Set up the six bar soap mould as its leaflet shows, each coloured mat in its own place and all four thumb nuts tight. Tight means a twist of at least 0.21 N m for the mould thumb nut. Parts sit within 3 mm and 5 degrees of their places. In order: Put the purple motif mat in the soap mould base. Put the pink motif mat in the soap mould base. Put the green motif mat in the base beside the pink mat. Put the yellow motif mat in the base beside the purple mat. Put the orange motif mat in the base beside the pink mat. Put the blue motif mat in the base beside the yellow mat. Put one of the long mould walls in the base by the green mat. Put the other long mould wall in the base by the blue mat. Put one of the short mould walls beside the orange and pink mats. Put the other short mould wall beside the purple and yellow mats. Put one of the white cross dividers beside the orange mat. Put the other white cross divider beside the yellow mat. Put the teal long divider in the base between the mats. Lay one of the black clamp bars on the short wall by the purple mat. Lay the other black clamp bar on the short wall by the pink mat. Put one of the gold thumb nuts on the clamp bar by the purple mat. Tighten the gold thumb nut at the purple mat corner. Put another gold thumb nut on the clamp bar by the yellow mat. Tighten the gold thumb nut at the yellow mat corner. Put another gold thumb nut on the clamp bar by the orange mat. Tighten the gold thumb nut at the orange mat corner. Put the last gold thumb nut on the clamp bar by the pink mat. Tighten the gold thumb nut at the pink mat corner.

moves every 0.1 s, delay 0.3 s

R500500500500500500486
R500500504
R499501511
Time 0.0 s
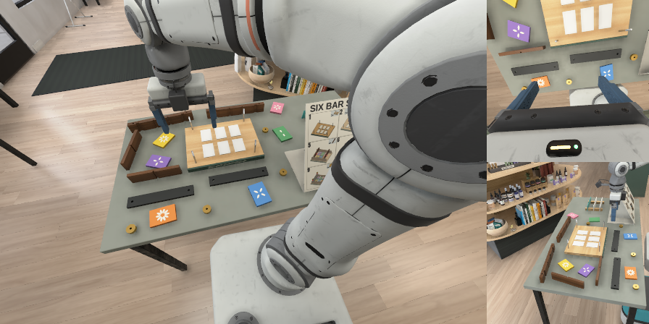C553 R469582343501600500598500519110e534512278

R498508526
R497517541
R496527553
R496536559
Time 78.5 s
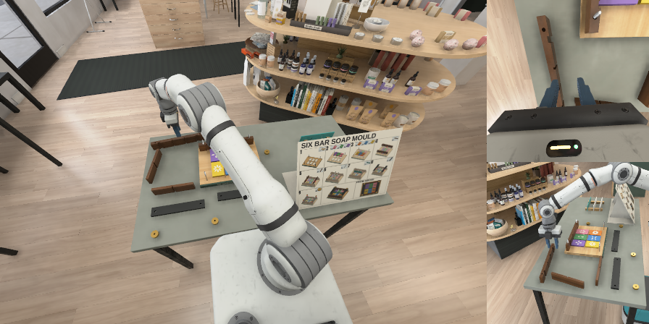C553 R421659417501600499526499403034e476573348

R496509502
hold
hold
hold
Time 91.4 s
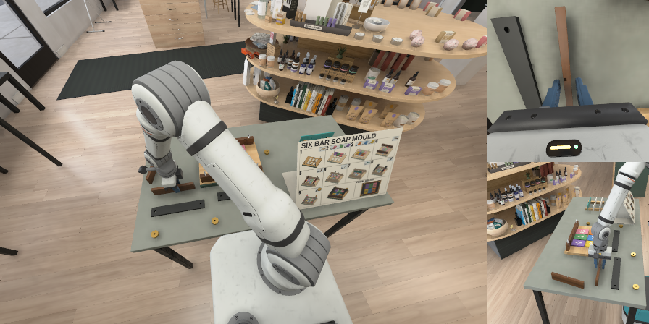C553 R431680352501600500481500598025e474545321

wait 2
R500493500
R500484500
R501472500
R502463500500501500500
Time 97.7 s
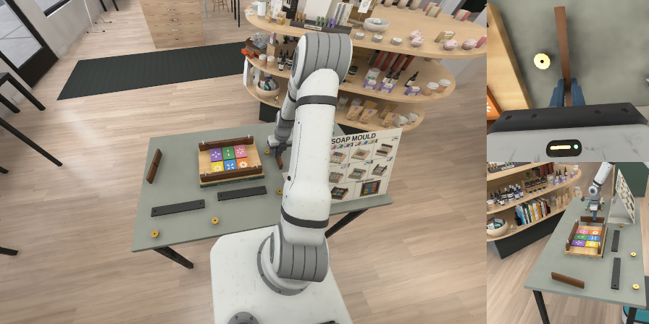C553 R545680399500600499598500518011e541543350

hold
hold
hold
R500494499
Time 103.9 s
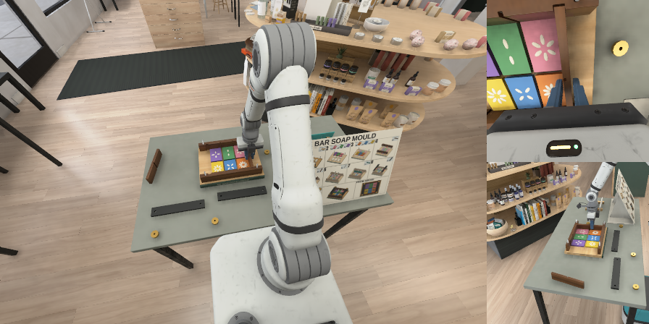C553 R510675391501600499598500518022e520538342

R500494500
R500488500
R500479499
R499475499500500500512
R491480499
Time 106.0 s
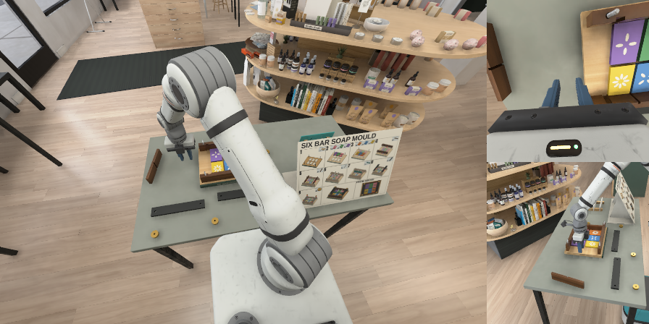C553 R436665381501600500599499514028e485544330

R437500492
R438500492500501500500
R441500492500502500500
R451501494
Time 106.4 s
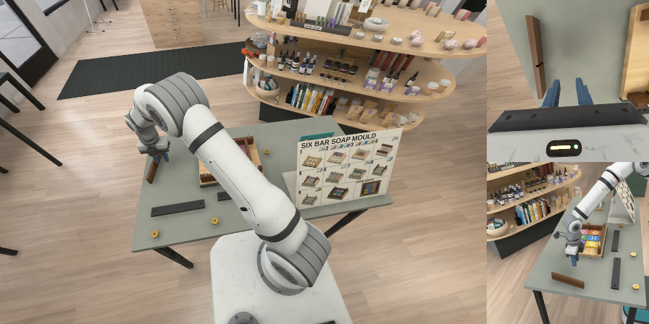C553 R410665378501600500599499512028e472554329

R463503496
R478506497
R490508499
R497505500
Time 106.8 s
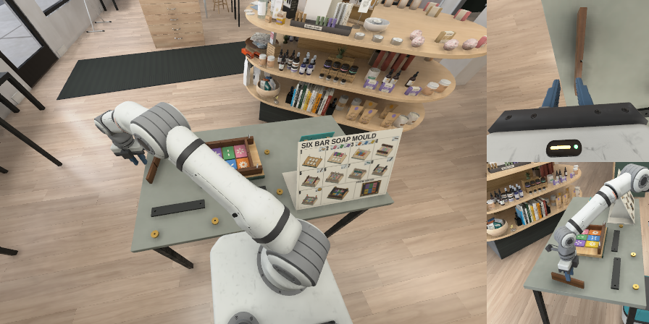C553 R388665374502600500599498510028e460569327

hold
R500500500
hold
B499500499
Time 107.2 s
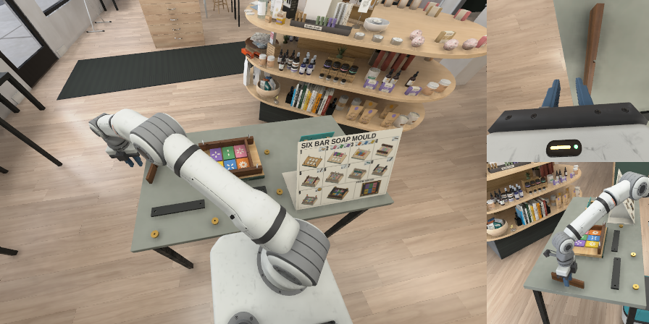C553 R383668374501600500599499510028e456576327

R500499500 B492500491
B480500477
B472501463
R501498499 B472500460
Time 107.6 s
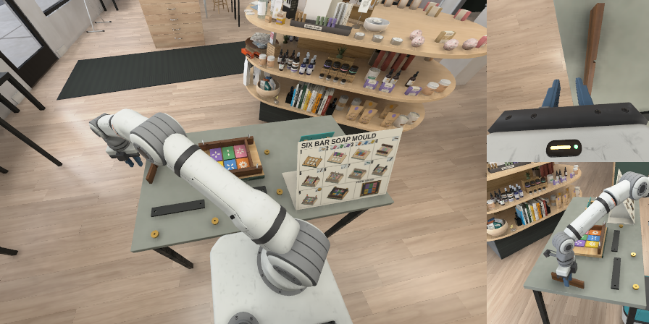C553 R383668374501600500599499510028e456576327

B481499467
hold
hold
R499501499
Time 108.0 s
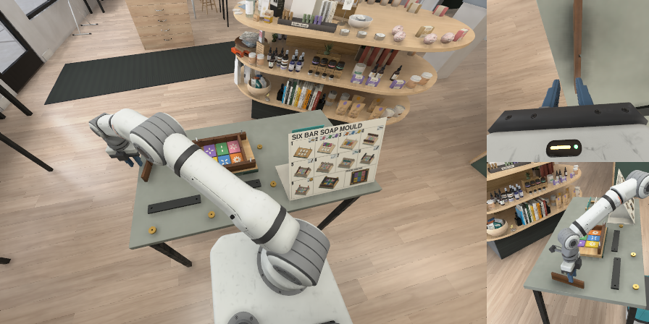C553 R383668374501600500599499510028e455576328

R499500498
hold
hold
hold
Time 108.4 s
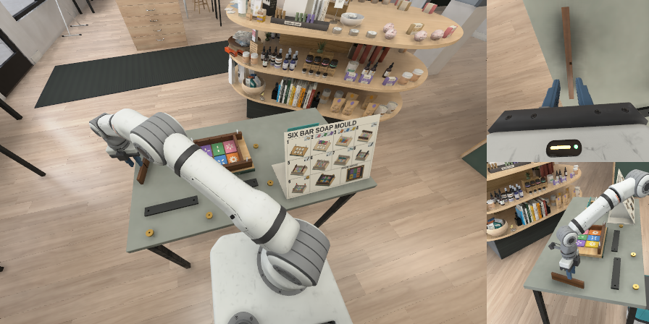C553 R383668374501600499599499510028e456576327

hold
hold
R501505503 B500500500
R502512506
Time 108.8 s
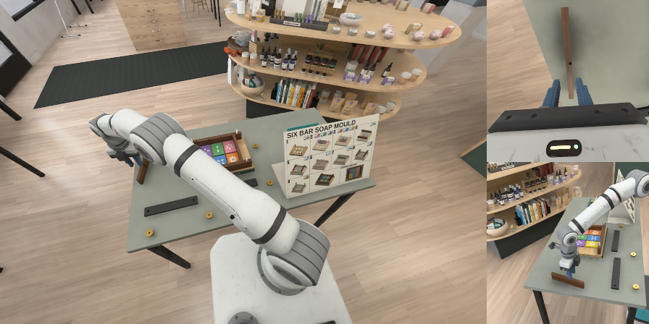C553 R383668374501600500599499510028e456576327

R503522507500501500500
R502528505
R501525503
R500517501
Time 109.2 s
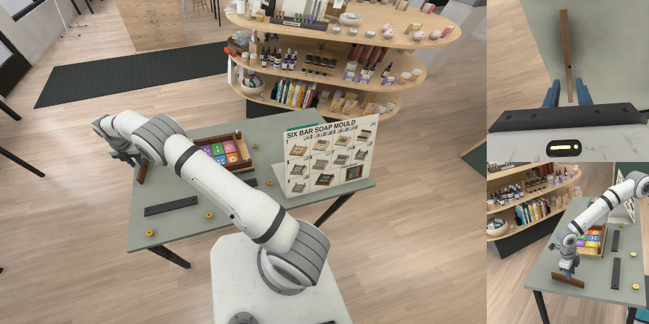C553 R384671376501600500599499510028e456577328

R500508500
hold
hold
R501499500500500500472
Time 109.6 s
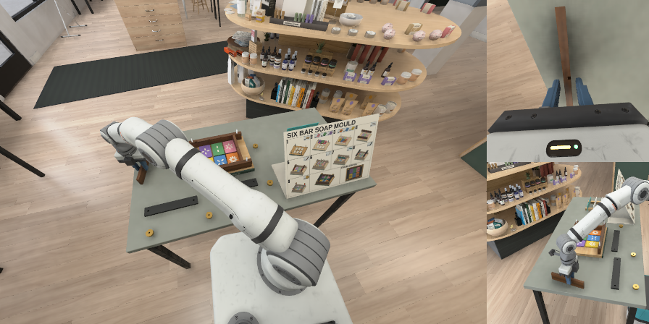C553 R384680377501600500600499509028e454583330

hold
hold
R500500500
hold
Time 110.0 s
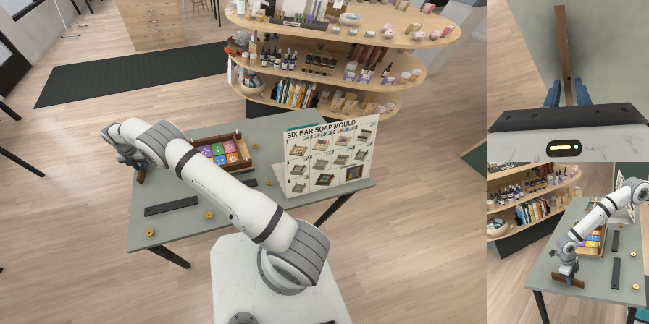C553 R384680377501600500600499509021e454583330

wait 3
R500493500
R500485500
R500472500
R502463500
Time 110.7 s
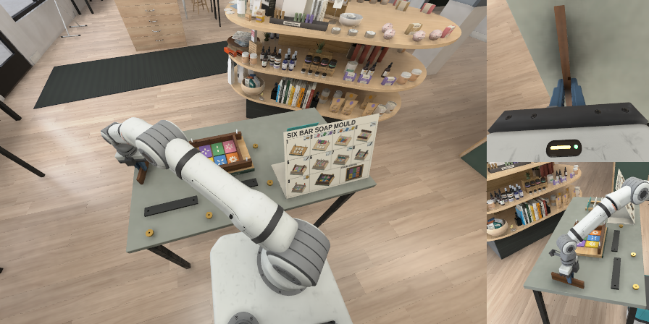C553 R384680377501600500600499509011e454583330

R509457501500499500500
R519458502
R534461505500497500500
R548467506500496500500
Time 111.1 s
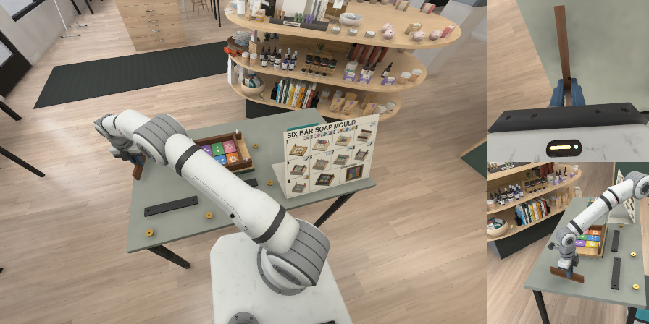C553 R385668377501600500600499509011e456578329

R557478508500496500500
R561490508500496500500
R563498508500495499500
R563499508500495499500
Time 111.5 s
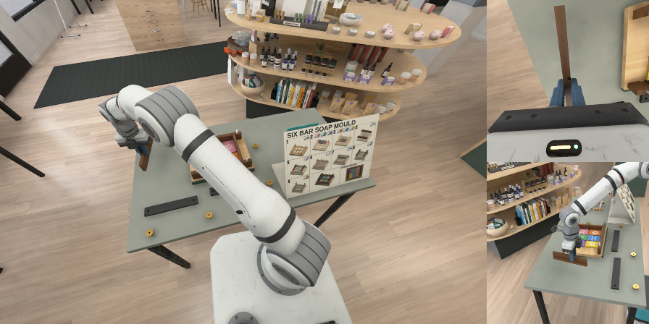C553 R400654379500600500599500514011e466560328

R563499508500495499500
R562500508500495499500
R556503508500496499500
R548507506500497500500
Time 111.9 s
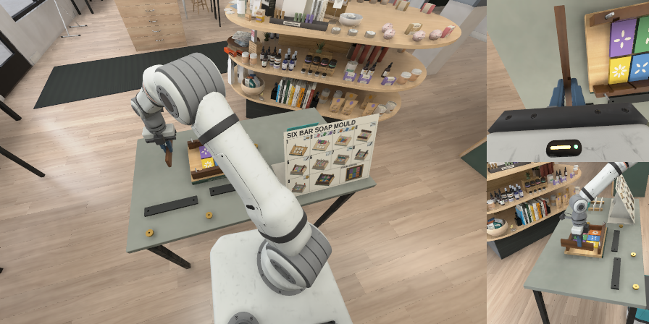C553 R426652383500600500598500520011e480545328

R533516504500497500500
R519522503
R508521502
R502515500
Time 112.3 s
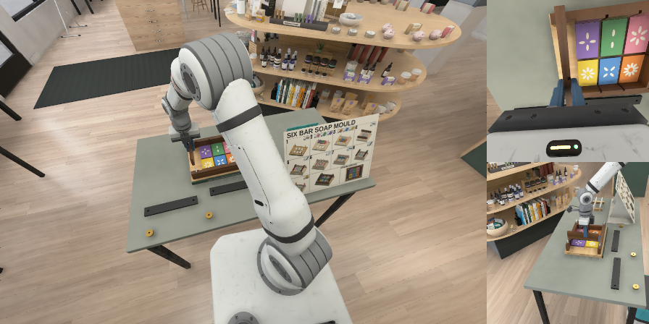C553 R448654385500600500597500526011e492538329

hold
R499501499500500500500
hold
R500500500
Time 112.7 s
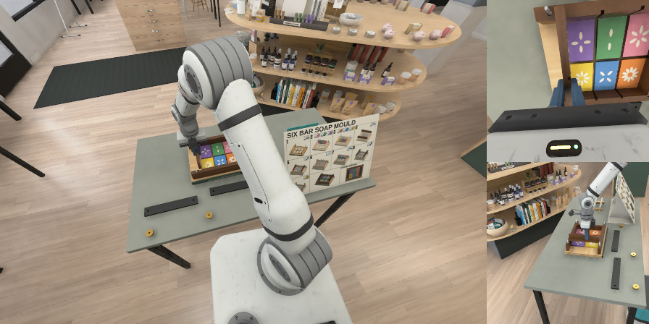C553 R451662386500600500596500527011e492540332

hold
R500501501
R501502501
R501504501
R500505500
R500506500
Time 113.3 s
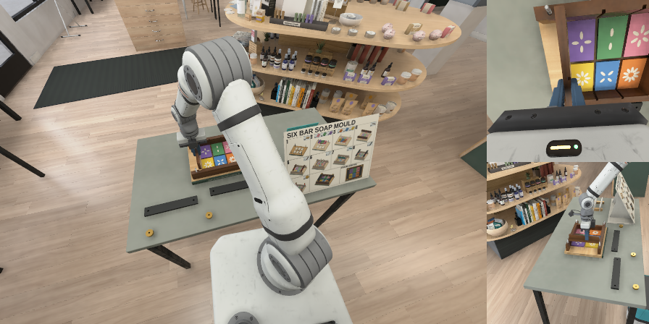C553 R451662386500600499596500527011e492540332

R500506499
R500506500
R500505500
R500505500
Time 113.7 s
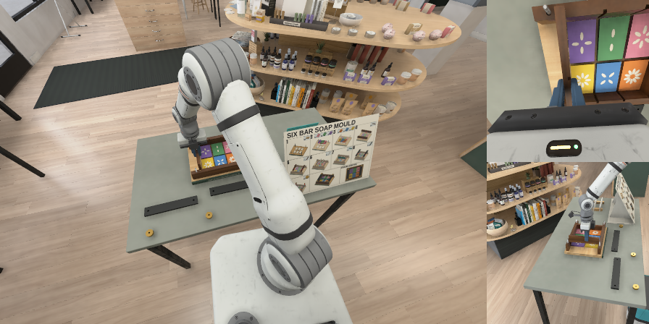C553 R451664386500600499596500527011e492541333

R500505500
R500506500
R500506500
R501506499
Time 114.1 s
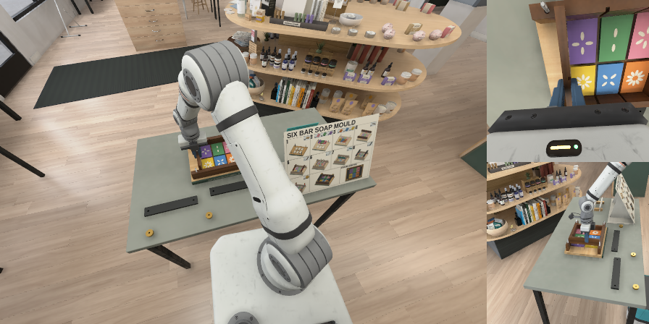C553 R451667386500600499596500527011e491542334

R500505499
R500505500
R500505500
R500506500
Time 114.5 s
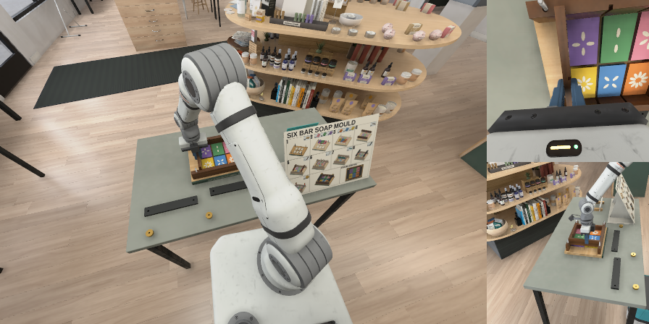C553 R451670386500600499596500527011e490544335

R500506500
R500506500
R500505500
R500505500
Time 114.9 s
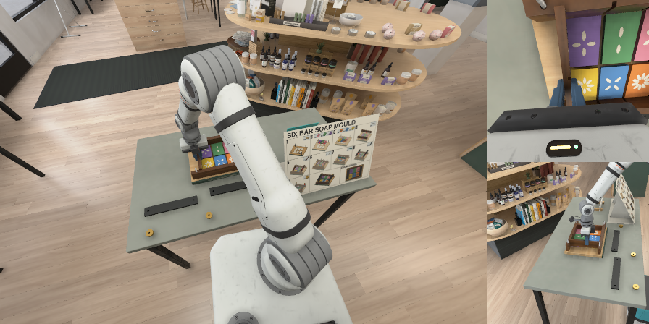C553 R451672386500600499596500527011e489545336

R500504500
hold
hold
R500500500
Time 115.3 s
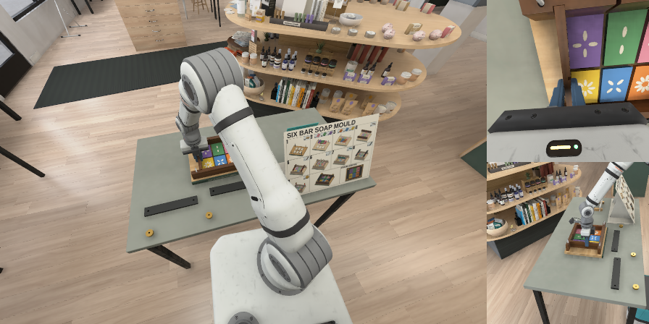C553 R451674386500600499596500527011e489546337

hold
hold
hold
R500500500500500500514
R500500500500500500505
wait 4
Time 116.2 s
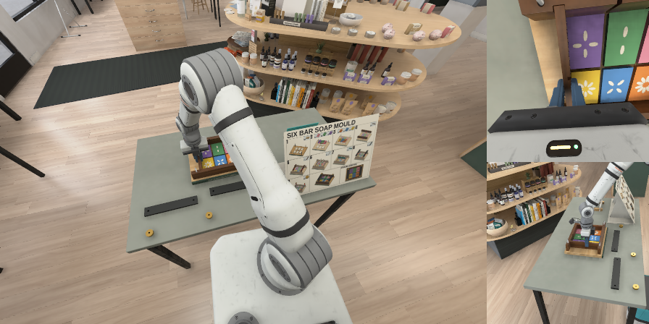C553 R451675386500600499596500527015e489547337

hold
hold
hold
hold
